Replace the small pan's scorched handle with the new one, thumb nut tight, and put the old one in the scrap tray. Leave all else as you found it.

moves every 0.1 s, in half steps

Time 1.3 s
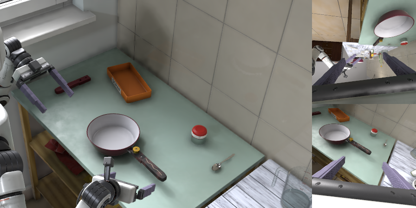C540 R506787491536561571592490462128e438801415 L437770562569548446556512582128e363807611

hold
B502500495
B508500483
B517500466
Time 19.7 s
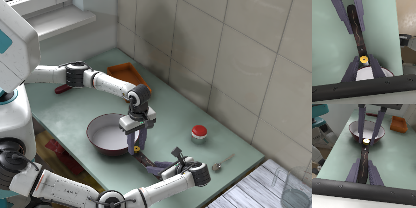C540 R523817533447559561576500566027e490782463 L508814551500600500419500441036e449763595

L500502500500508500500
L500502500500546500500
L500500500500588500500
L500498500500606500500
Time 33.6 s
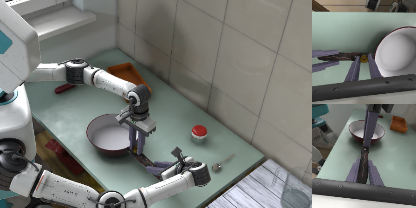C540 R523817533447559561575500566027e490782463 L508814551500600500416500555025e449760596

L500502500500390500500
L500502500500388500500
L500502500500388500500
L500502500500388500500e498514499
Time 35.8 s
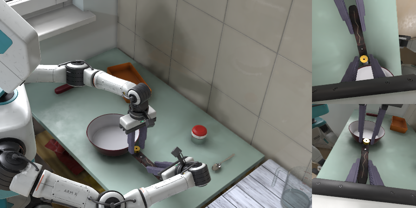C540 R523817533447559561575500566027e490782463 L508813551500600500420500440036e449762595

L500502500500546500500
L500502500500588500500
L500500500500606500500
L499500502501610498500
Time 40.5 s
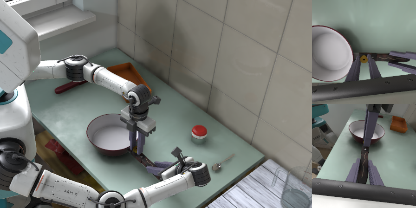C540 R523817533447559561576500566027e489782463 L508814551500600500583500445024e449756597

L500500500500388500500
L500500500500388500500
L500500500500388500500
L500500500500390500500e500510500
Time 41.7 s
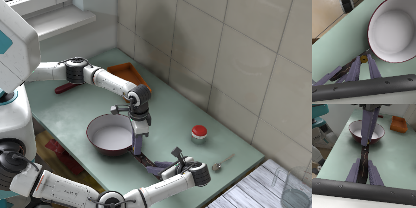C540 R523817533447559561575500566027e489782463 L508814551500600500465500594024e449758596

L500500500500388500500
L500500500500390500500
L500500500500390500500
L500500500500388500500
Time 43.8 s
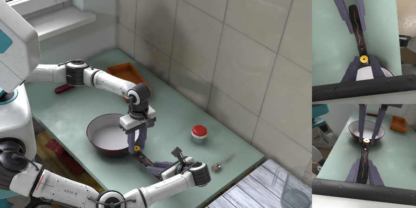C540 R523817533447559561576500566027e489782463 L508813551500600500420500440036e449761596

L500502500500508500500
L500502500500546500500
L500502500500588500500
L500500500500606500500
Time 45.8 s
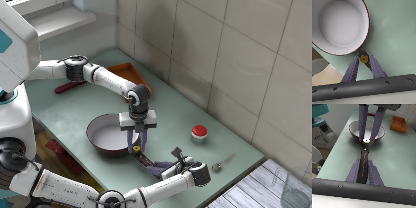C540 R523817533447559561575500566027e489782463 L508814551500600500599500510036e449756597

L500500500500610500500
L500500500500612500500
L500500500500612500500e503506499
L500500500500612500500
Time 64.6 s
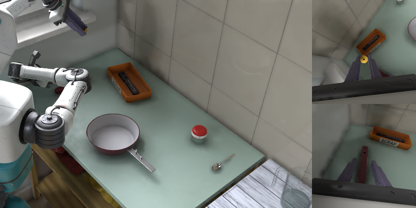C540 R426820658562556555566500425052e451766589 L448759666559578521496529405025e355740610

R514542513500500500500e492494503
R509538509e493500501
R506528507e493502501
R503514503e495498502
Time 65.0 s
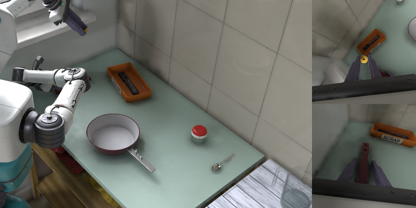C540 R429827660562556555566500425052e450766589 L447759666558578522496530405025e355739610

hold
R500500500
hold
R500500500500500500460
R500500500500500500460
R500500500500500500460
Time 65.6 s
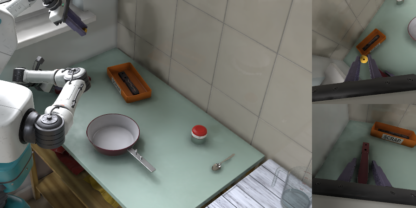C540 R429827660562556555566500425052e450765589 L448759666559578522496530405025e355739610

hold
hold
R500500500500502500469
hold
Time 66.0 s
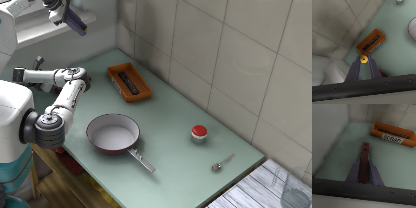C540 R429827660562556555566500425027e449765589 L448759666559578522496530405025e355740610

R498494499
R501488498e502480501
R503474497500496500500e511460501
R509462495500492500500e524454500
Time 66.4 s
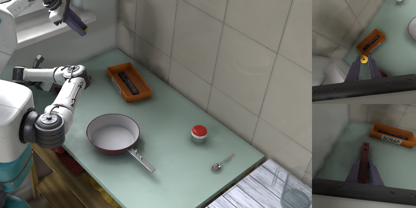C540 R429825660562556555567500425027e450761589 L447759666559578522496530405025e355739610

R516454490500486500500e547458493
R525448483498480499500
R533440480500474500500
R537444477500470500500
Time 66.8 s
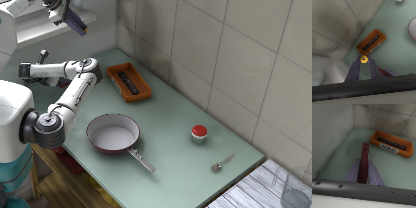C540 R434814656552556564577500436027e464751586 L447759666559578522496530405025e355739610

R535448476500470500500
R528454478500474500500
R520468485500482500500
R513480491500488500500
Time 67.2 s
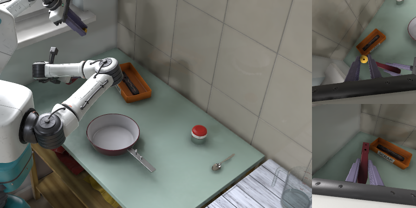C540 R440804651539557573588501453027e481744576 L448759666559578522496530405025e355740610

R506490496
hold
hold
R500500500
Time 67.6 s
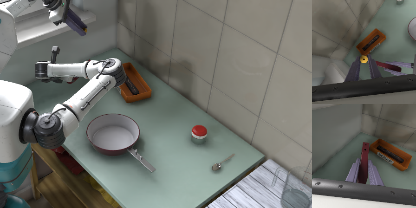C540 R441803651537557574589500455027e483743575 L447759666559578522496530405025e355739610

hold
B500500496
B501500488
B502500478
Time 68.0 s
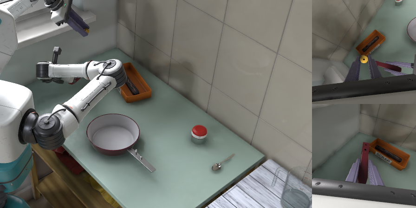C540 R444803650539556573588500453027e484743573 L451758664559578520493530405025e356739610

R503500499 L503500499 B502500468
B503500459
B504500450
L503500499 B504500443
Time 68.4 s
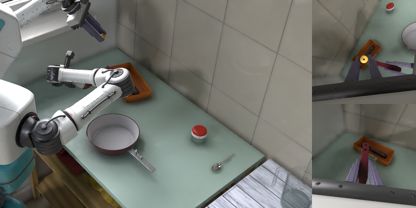C540 R462803641548557567581500441027e490743561 L471759654561578512481529406025e368739613

B504500436
R501500498 B505499430
B505499426
R503500499 B506500423
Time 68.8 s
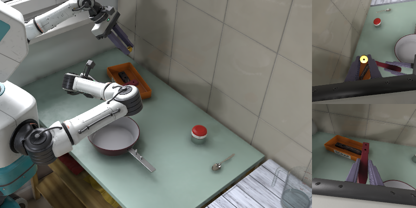C540 R488803621561557555566501425027e498743538 L500759632562578499461529413025e390739614

B506500421
L500498500 B506500421
B505499422
B505499423
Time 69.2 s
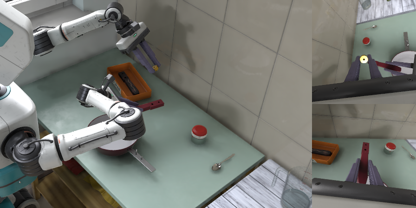C540 R511803594573557539547500412027e501743510 L525759602560578484441529425025e414739611

B505500426
B505500431
B505500437
B504500443
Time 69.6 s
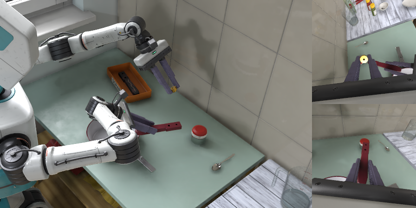C540 R525803566579557523528501404027e498743486 L540759572555578472427530438025e434739603

R499500502 L499500502 B503500450
B503499459
B503500468
R499500502498500499500 B502500478
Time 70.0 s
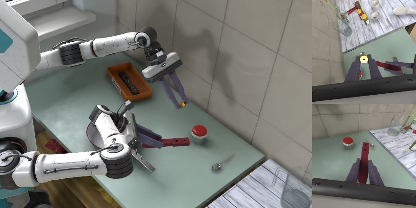C540 R530803550581557514516500401027e494743472 L546759553552578466420530447025e446739596

L498500504 B501500488
L498498504
hold
R499500502
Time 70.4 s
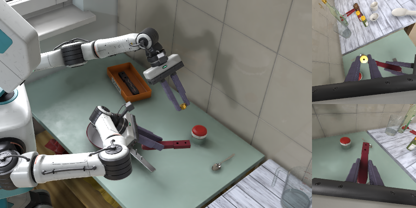C540 R530803549582556512515500401027e493743470 L546759552551578465420529448025e447739595

hold
R500500500
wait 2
R500498500500496500500
R500496500499492502500
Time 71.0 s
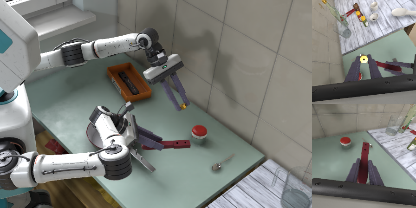C540 R530803549582556513516500401027e493743470 L546759552551578465420530448025e447739595

R501494498498484504500
R501494498499476506500
R501492498499470506500
R501490498499466506500
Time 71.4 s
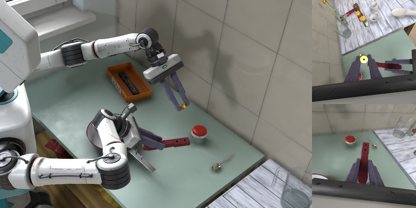C540 R531801548576560525532500405027e492742460 L546758552551578465420530448025e447739595

R499490497498464505500
R498490495497464507500e481490432
R500492496497464507500e479492435
R500492496496464505500e479496444
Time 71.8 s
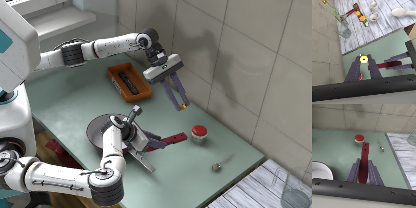C540 R530799548563564543556500417027e488740445 L546758552551578465420530448025e447739595

R498494495497462503500e478494448
R498494495497462503500
R498494495498464504500
R498498495498464504500
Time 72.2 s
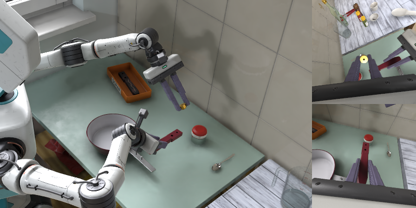C540 R530798546547567558577500436027e483739435 L546758552551578465420530448025e447739595

R499498493497462501500
R497500492498462499500
R497500492501464498500 L492506499501500503500
R497502492501464498500 L484514497504500506500
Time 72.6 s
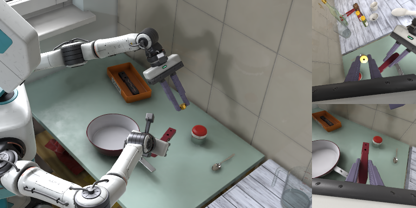C540 R530798545530567568592500460027e481741430 L546759552551579465419529448025e447740595

R497506492501462498500 L469524495508500510500
R494506493503462499500 L456534491510500516500
R495506491504462500500 L443546490514502522500
R495508491504462500500 L435552488515502525500
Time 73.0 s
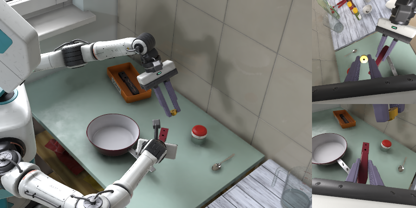C540 R529799543510566575599501487027e482749429 L537766550542586472417524451025e448742597

R495508491505462498500 L430556486517502525500
R495510491505462498500 L429556487516500527500
R495510491506464501500 L428554485516500527500
R495512491506464501500 L428554485517502525500
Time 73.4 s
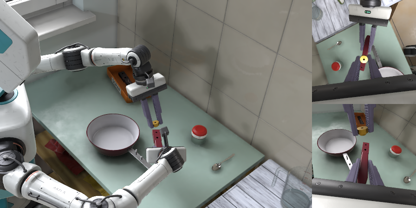C540 R528801541488562577599501515027e485756434 L522778547525595483413514453025e448746597

R494512489506464501500 L429552487517502525500
R496512489506464501500 L431550486517502525500e501504487
R498512490506468501500 L440546488515500525500e498490490
R497510492505474502500 L450536490513500519500e501484489
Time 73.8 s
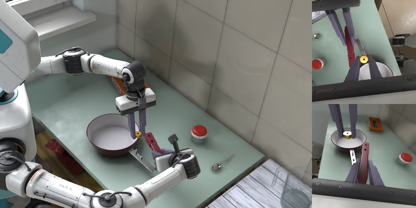C540 R527804538467558574592500540027e489760444 L507790544507600496411504455025e449747595

R497506492504482502500 L463524494507500514500e500488496
R498504495502488501500 L477514496505500509500e496492498
L489506499
hold
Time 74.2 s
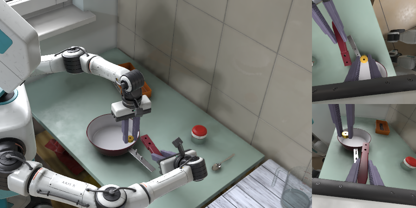C540 R527805537459556572587500549027e491762449 L501794544500600500411500455025e449745594

hold
hold
R497504497500494500500
R493506492500488500500
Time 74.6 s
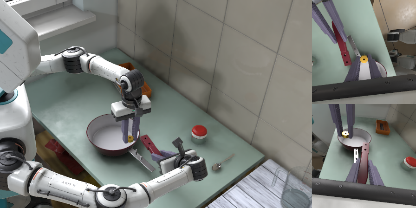C540 R527805537458556571586500551027e491762450 L501793544500600500411500455025e449745594

R487510490500480500500
R482512485499474502500
R484514486499476502500
R490514489500482500500
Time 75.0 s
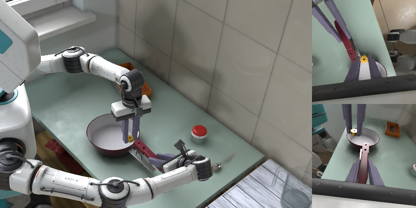C540 R524807534446556563577501564027e493763458 L501793544500600500411500455025e449745594

R494512493
R498510499
R500510500
R500510500
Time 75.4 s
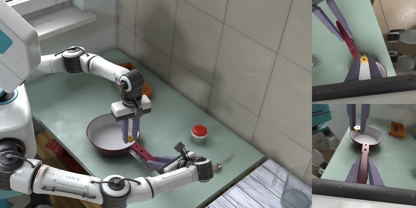C540 R523810534444556561574501567027e493764460 L501793544500600500410500455025e449745594

hold
R500504500
R500502500 L500500500
hold
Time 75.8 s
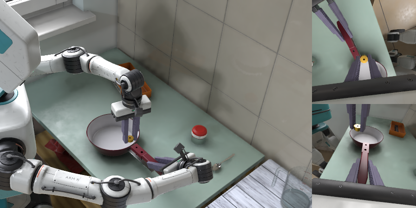C540 R523811534444556561574501567027e493765460 L501793544500600500411500455025e449745594

hold
R500504500 L506512505500496500500e498496504
R500508500 L513526515500490500500e499496508
R500514500 L521542525500484500500e499508513
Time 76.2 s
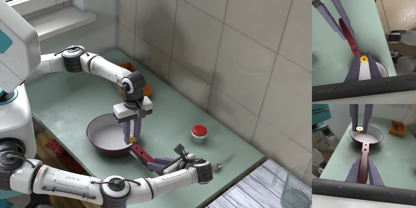C540 R523812534444556561574501567027e493765460 L503797546500600500413500451025e448744594

R500516500 L526550529500480500500
R500518500 L523544526500482500500
R500518500 L516532518500486500500
R500514500 L509516509
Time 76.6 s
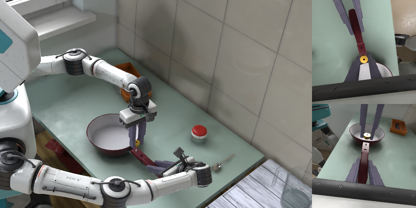C540 R523816534444556561574501567027e493767461 L508806551500600500420500441025e449748596

R500510500
L500500500
R500502500
hold
hold
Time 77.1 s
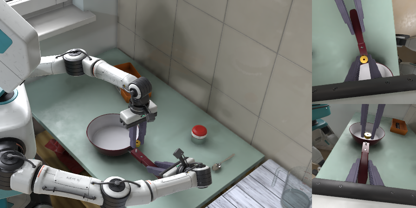C540 R523817534444556561574500567027e493768461 L508806551500600500419500441025e449749596

L500504500
L500508500
L500516500
L500520500
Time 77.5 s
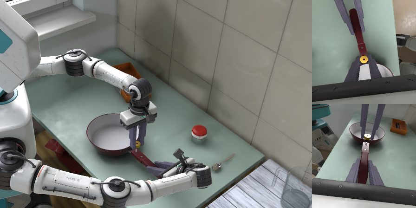C540 R523817533444556561574500567027e493768461 L508808551500600500419500441025e449750596

L500518500
L500514500
L500510500
L500508500
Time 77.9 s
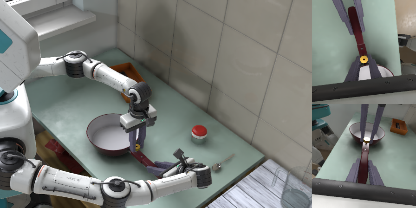C540 R523817533444556561574501567027e493768461 L508811551500600500419500441025e449751596

L500506500
L500506500
hold
hold
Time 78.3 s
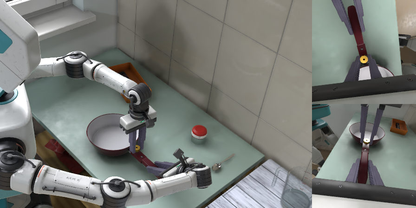C540 R523817533444556561574501567027e493768461 L508813551500600500419500441025e449752596

hold
L500502500
L500504500
L500506500
L500506500
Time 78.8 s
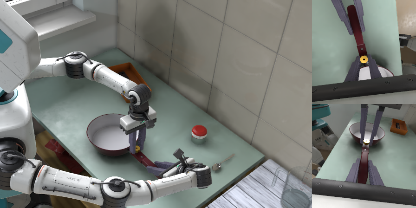C540 R523817534444556561574501567027e493768461 L508814551500600500419500441025e449753597

L500504500
hold
hold
L500502500498548499500
L500502500498594499500
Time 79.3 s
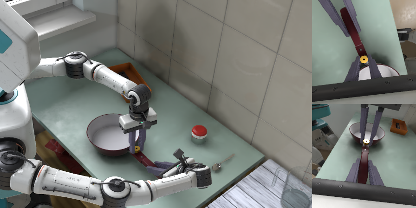C540 R523817533444556561574500567027e493768461 L508814551500600500407500462025e449753597

L500504500500610500500
L500504500500610500500
L500504500500610500500
L500502500498612499500
